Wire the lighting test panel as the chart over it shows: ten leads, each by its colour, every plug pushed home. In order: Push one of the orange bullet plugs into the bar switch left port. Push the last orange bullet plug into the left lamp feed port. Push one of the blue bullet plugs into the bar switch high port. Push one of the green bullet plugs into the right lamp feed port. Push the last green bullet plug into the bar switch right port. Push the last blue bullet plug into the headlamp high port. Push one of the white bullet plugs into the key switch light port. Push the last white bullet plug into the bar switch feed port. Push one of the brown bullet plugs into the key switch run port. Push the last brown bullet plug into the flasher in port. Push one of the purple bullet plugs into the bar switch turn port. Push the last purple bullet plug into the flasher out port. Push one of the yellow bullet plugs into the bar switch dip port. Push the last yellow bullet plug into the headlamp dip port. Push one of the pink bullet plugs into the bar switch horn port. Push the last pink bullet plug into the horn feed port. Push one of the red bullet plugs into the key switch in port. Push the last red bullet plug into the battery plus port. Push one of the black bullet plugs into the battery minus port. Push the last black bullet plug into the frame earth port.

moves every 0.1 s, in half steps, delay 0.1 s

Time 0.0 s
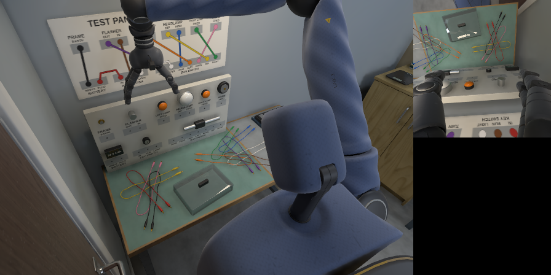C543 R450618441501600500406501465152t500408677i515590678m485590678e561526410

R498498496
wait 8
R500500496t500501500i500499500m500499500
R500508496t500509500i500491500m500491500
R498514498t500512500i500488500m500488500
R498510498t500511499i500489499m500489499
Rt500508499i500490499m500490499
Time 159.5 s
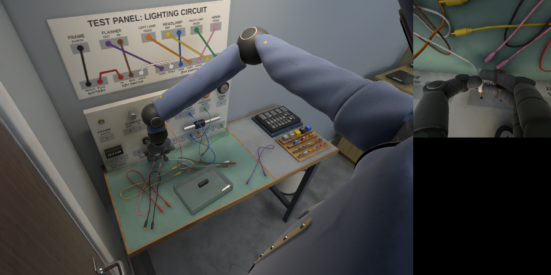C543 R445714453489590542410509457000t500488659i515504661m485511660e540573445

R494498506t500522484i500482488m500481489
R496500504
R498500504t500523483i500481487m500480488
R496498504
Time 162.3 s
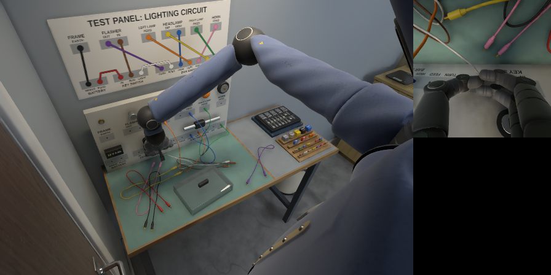C543 R444711457488584553406508466000t500489659i515504659m485501655e536573444

Rt500491501i500514503
Rt500496500i500506501
Rt500499500i500501500
Rt500501500
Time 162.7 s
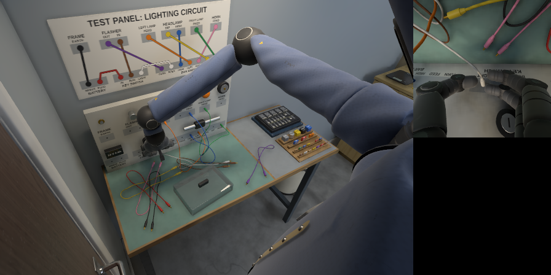C543 R444710457488584553406508466016t500480658i515519660m485517660e536573444

R502492494
R502486488i500499500
R505472476498500498500
R511458468494500496500
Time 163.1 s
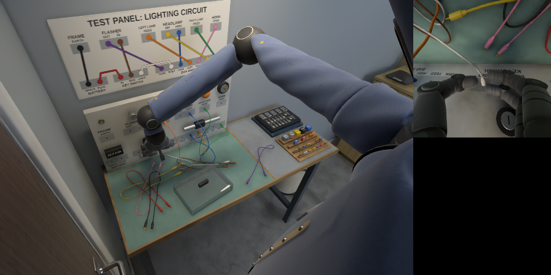C543 R444709456488584553406508466014t500481659i515518660m485517660e537572444

R523446463488500494500e518462508
R541446463482500490500
R567460470480496491500
R589480476480492491500
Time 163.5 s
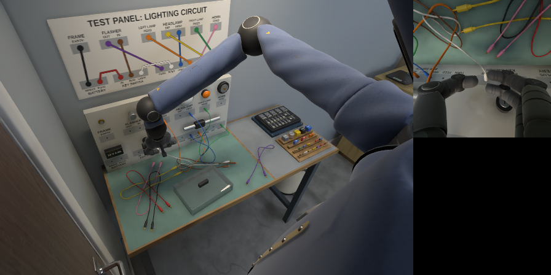C543 R450699449491588546407509465014t500481659i515518660m485517660e542564446

R599496467482486492500e593492532
R601504455486478494500e593494528
R601510455488470494500e607500527
R601514467488464494500e617506525
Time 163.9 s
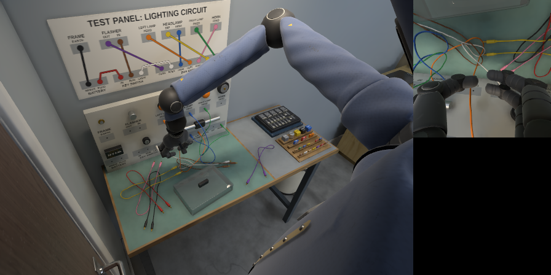C543 R471698442492594534412509453014t500481659i515518660m485517660e562561452

R606518495488454492500e641506522
R610520517486446490500e652506516
R613522529486444490500e654510508
R609520533486442488500e638508500
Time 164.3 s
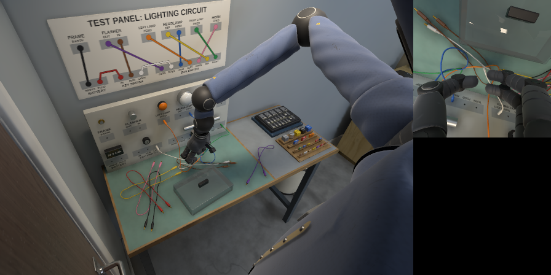C543 R494702440488597521433508426014t500481659i515518660m485517660e590561457

R609522535488442486500e616512493
R607522531490444486500e622546489
R609520525492444484500e610554487
R605520521494448484500
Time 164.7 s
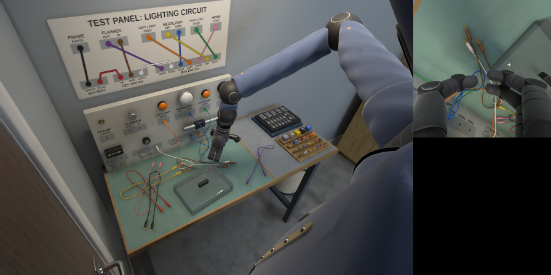C543 R519708447491599506472503404014t500481659i515518660m485517660e619566456

R586530512496458486500e546518491
R560534504498470490500e536538493
R532538499500484494500e518540496
R514540498502494496500e498532500
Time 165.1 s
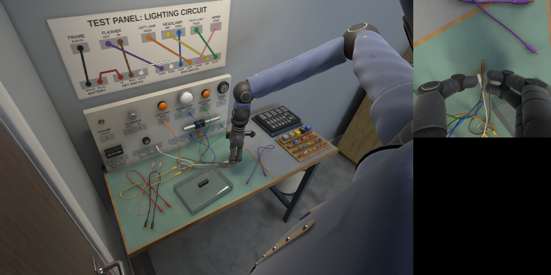C543 R539715450499600500506500400014t500481659i515518660m485517660e633574453

R502532498e492522502
R500520498e496516500
R500506498e502508500
Re500502500
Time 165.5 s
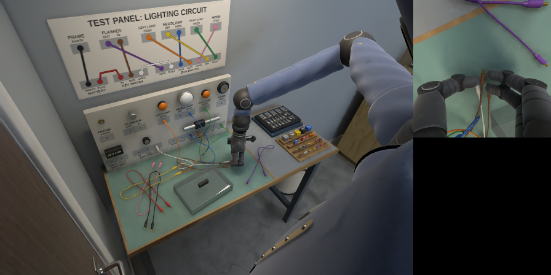C543 R540722450500600500508500400014t500481659i515518660m485517660e632577453

hold
hold
R500508494500502500500
R500516492
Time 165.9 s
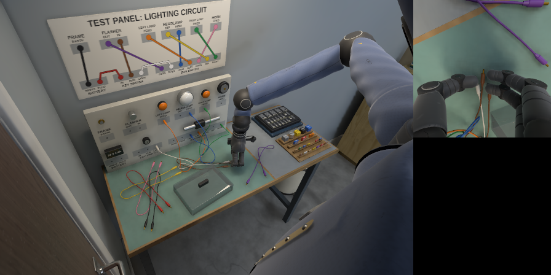C543 R540722450500600501507500400014t500481659i515518660m485517660e631578453

R500518494500502500500
R498518496
R498514496
R500506498
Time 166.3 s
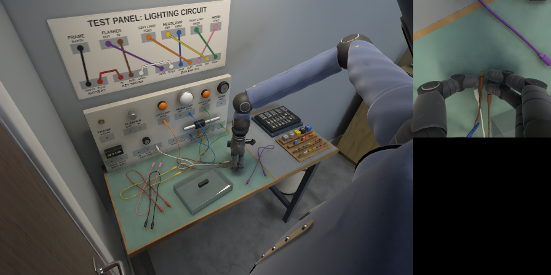C543 R540727449500600500506500400014t500481659i515518660m485517660e630580453

R500502498
hold
Rt500504500i500496500m500496500
Rm500495500
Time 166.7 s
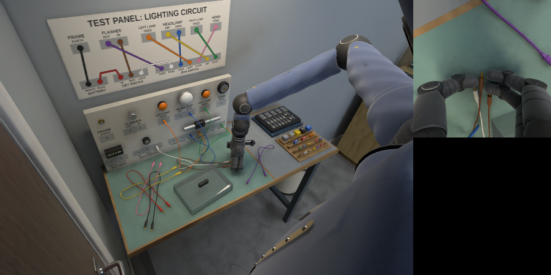C543 R540727449500600500506500400014t500481658i515518660m485517660e630581453

Rt500504500i500496500
Rt500503501i500496501m500496501
Rt500503501i500496501m500496501
Rt500498500i500496500m500501500
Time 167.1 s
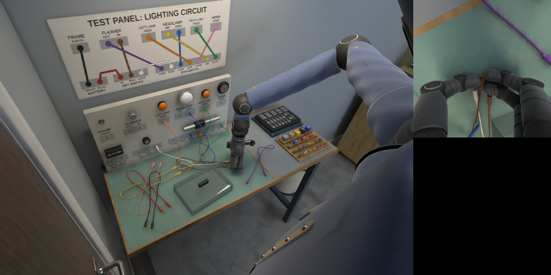C543 R540727449500600500506500400004t500486659i515513660m485512660e630581453

Rt500501499i500499499m500499499
Rt500502498i500499499m500498499
Rt500503499
hold
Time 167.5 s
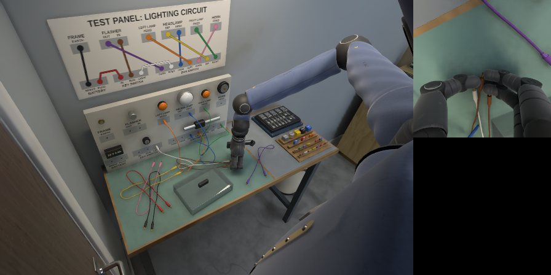C543 R540728449500600500506500400003t500486658i515511659m485512659e630581453

hold
hold
R506492498
R510482500
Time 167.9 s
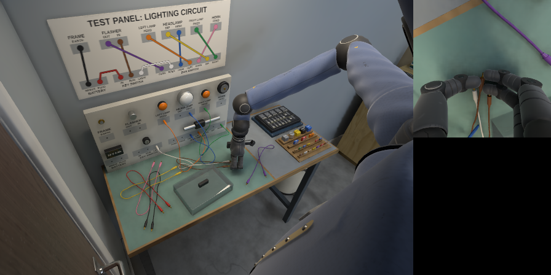C543 R540727449500600500506500400003t500486658i515511659m485512660e630581453

R514470506500498500500t500502499i500499500m500497499
R518466516500494500500t500503499i500498499e526476495
R523474541500488500500m500497499
R526484565500482500500i500497499
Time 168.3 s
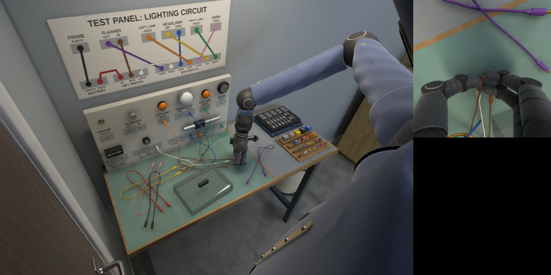C543 R544722453500600500510500400002t500487658i515511659m485511660e635577452

R526492577500480500500t500504498i500496499m500496498
R526500577500480498500t500505498m500495498
R522510559502482498500t500506497i500496498
R515520540502488500500i500495498m500494498
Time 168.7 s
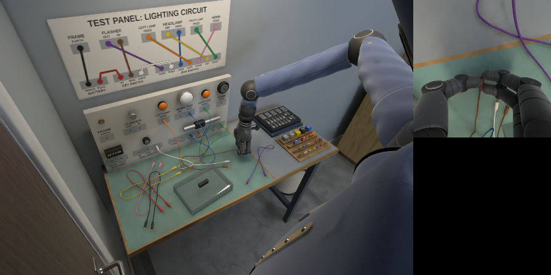C543 R550722470500600499524499403001t500487658i515511660m485511660e639575451

R511520522502494500500t500507496i500495497m500494497e504524498
R506516512502496500500t500505497i500496498m500495498e504528498
R504508504t500502499i500499499m500498499e504520498
Rt500499500i500501500m500501500e504512498
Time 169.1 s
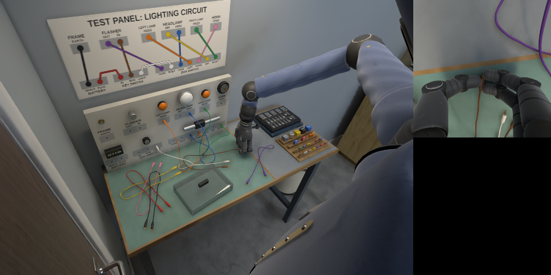C543 R552727475500600500530500404001t500487659i515510660m485511660e639580451

Rt500498500i500503500m500503500
R500498496t500496500i500504500m500504500
Rt500495500i500506500m500506500
hold
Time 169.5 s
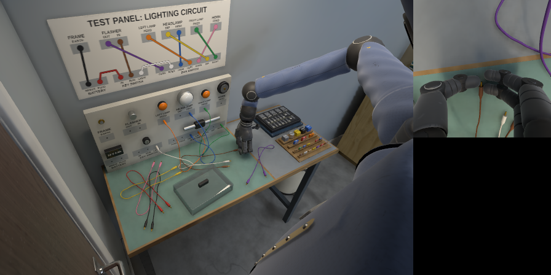C543 R552727475500600500529500404007t500484659i515514660m485514660e640580451

hold
hold
Ri500501500
Rt500497500i500503500m500503500
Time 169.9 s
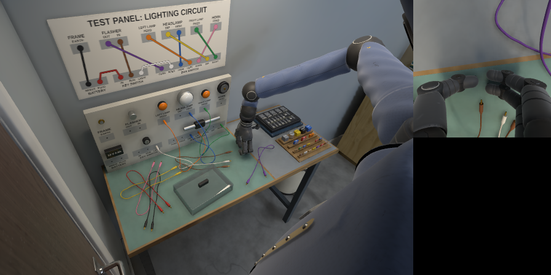C543 R552727475500600500529500404014t500481659i515517660m485518660e640580451

R500486498t500491500i500509500m500509500
R498476496500502500500
R494468492500508500500
R490466484498520500500
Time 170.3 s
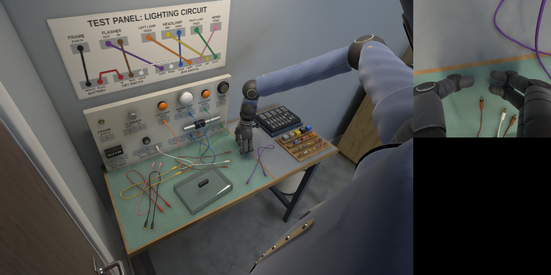C543 R552724474500600500528500404029t500473659i515525660m485525660e641579450

R477474471494544500500e488496504
R461484455490568500500
R453492447488582500500
R455496445488586502500
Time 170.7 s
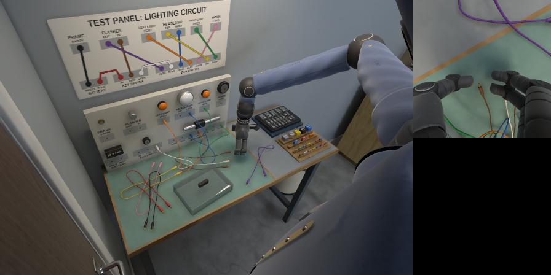C543 R544719466499600494480494402032t500472659i515526660m485526660e638580451

R455494443488588504500e502524498
R457494443490588506500e508524496
R457494443492586508500e514524494
R459496445492582510500
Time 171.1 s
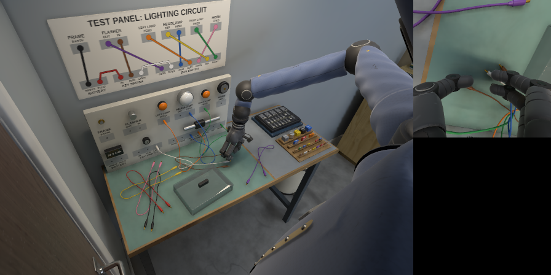C543 R535719455491599491429488431032t500472659i515526660m485526660e639584451

R465496455494566508500
R475496467496548506500
R485496480498528506500
hold
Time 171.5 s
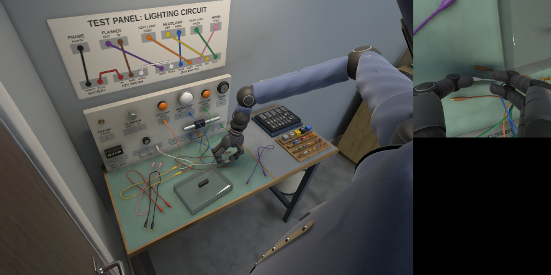C543 R528718446482598495406481471032t500472659i515526660m485526660e642589449

hold
R500498498500500500500
hold
R500496498t500505500i500497500m500496500
R500492498500512498500t500506500i500495500m500495500
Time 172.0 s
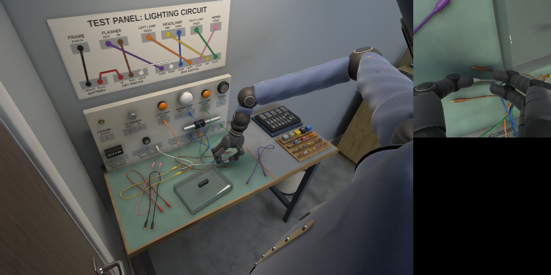C543 R528719446482598495406481471032t500472659i515526660m485526660e642589449

R500486500500528496500i500495500m500495500
R500478500502548494500t500503500i500495500m500495500e496494502
R498468502502568492500t500502500i500496500m500496500e486490506
R496464504500578490500t500502500i500497500e482504506
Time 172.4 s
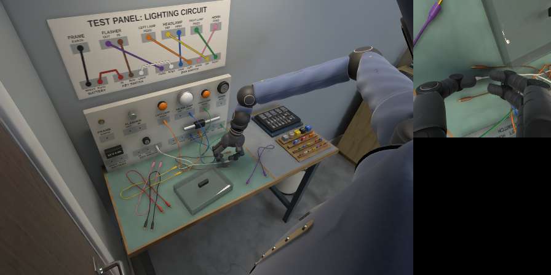C543 R528716447484599499402484492020t500478659i515521660m485521660e642588449

R498466504498580490500t500499499m500498499e478508507
R498466506496582490500t500499500m500499500e472498509
R498466506494582490500t500501499i500498499m500498499e470490511
R498464506492582492500t500505498i500496498m500496498
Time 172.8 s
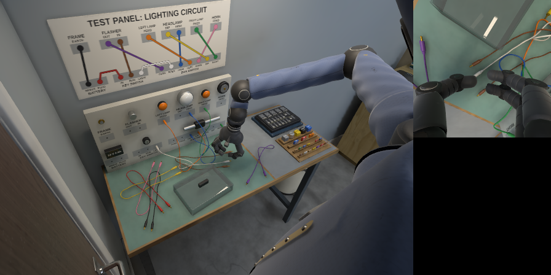C543 R528708449493600505419492558017t500478658i515518660m485518660e635587452

R500466506492582492500t500501500i500499500m500499500
R500480506494570494500t500501501i500501501m500501501e478486507
R498498504496550496500e486492504
R498508500496530498500
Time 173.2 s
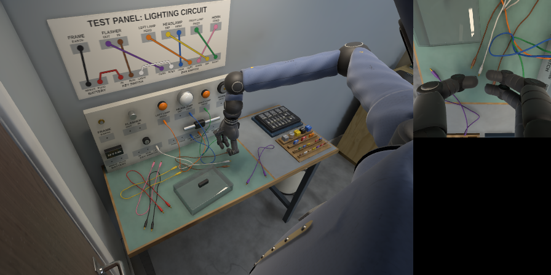C543 R528703451499600502458498591013t500481658i515516660m485516660e631585453

R500514498498512500500
R500510498
hold
R500498496
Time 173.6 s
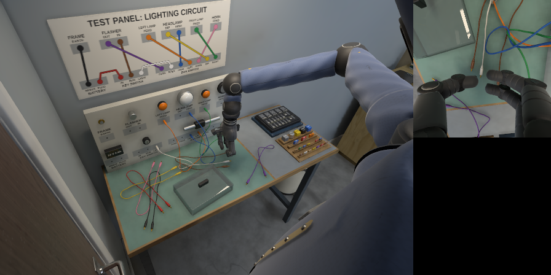C543 R528706452500600500471500596014t500481659i515517660m485517660e630587453

hold
hold
R500508498496498498500
R500526500492492496500
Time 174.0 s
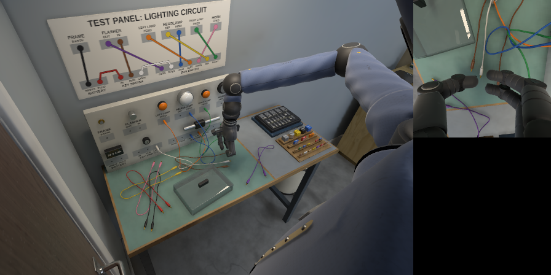C543 R528706451500600500470500596014t500481659i515517660m485517660e630587453

R500548500488488494500e478520503
R498562500486486494500e466524505
R500556500490490496500
R500536498496496498500
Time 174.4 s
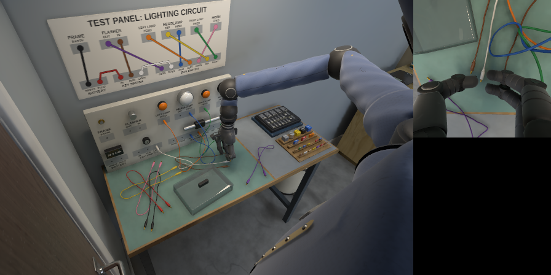C543 R528716452504600491463510592014t500481659i515517660m485517660e625591454

R500514496
hold
hold
hold
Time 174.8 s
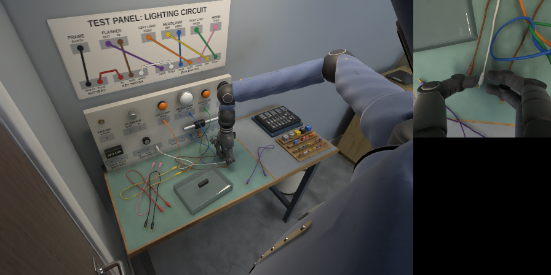C543 R528722452505599489462512592014t500481659i515517660m485517660e623593454

R500498498
R500506496
R498514492
R498518494
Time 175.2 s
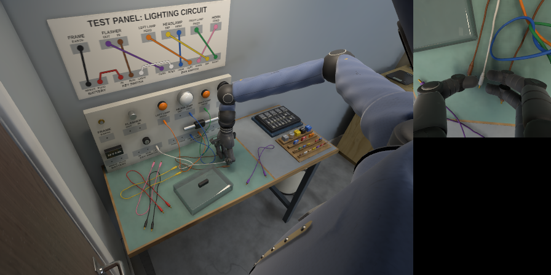C543 R528723451505599489462512592014t500481659i515517660m485517660e622595454

R500518496
R500514496
R498510496
R498506498t500499501
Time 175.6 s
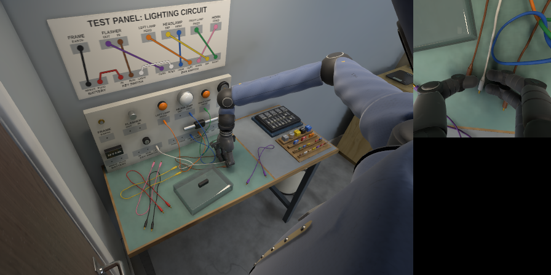C543 R528727451505599489462512592013t500482658i515517660m485517660e622596454

R500506496500500500500
Rt500504501i500495500m500495500
R502506496
Rt500504501
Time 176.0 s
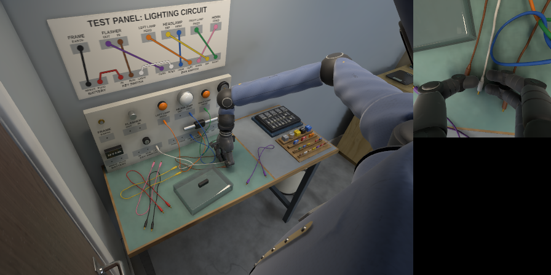C543 R528727451505599489462512592011t500483658i515516659m485516659e622597454

Rt500503501i500496501m500496501
Rt500498501i500496501m500496501
Ri500496501m500501501
Ri500495500
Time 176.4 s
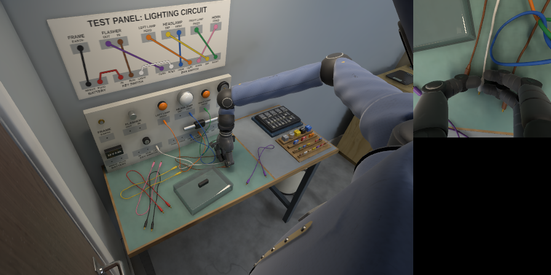C543 R528727451505599489462512592002t500485659i515510660m485510660e622597453

hold
Ri500496500
Ri500496500
Ri500496500
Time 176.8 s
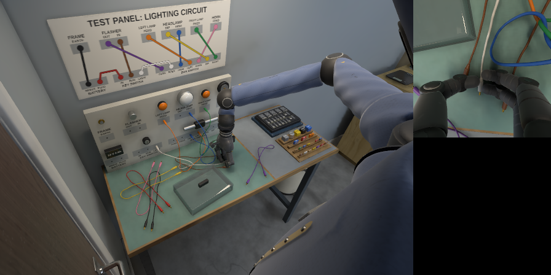C543 R528727451505599489462512592002t500484659i515507660m485511659e622597453

Rt500504498i500499499m500499500
Ri500499499
Rm500498500
hold
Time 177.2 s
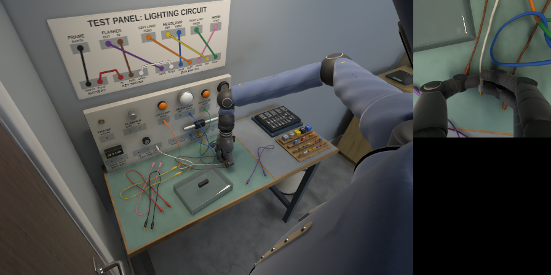C543 R528727451505599489462512592001t500485658i515506659m485511659e622597453

hold
hold
R502498496
R500488494500498500500
R500464490500494498500
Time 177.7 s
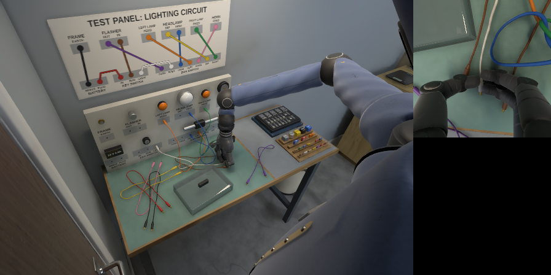C543 R528727451505599489461512592001t500485658i515506660m485511659e622597453

R496438484500488496500t500503499e490466506
R489414466500472492500t500504499i500498499m500497499e468452511
R479402449500454488500i500497498
R461412447502444484500t500505498m500496498
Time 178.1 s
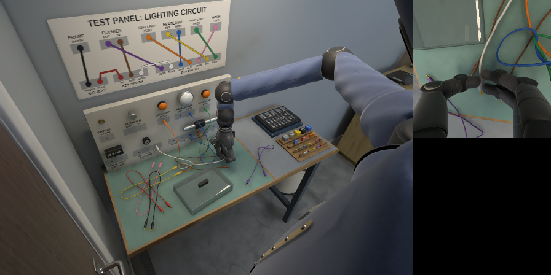C543 R526712446510599490447514584000t500486658i515506660m485511660e616587456

R445430451504442482500t500505497i500496498m500495498e372440513
R429448462504442482500t500506497i500495498e348422508
R417462476506446482500m500494497
R414470484508448484500t500507496i500495497e342436484
